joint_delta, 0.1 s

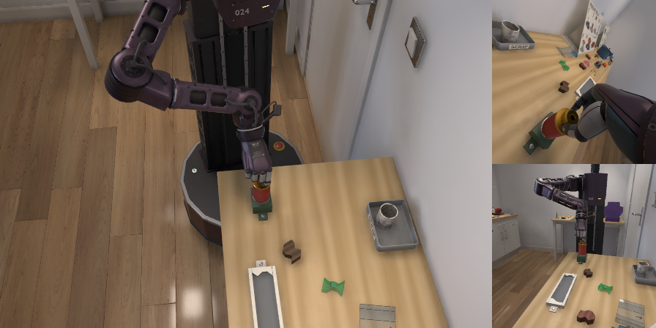R joints 84 41 -114 119 32 -70 100, 471 -103 123, -1 0 -100, 100 -5 -1, 12, tips 12 23 104, 14 57 105, 5 36 58, -8 34 52, -17 33 47. Torso joints 733. Base. Camera 1114 -356 1146, -55 18 -81, 33 94 -1

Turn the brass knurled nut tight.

R557370415445622374814488t503521493i502480493m500500499r500500499l500500498 T509 B500500500
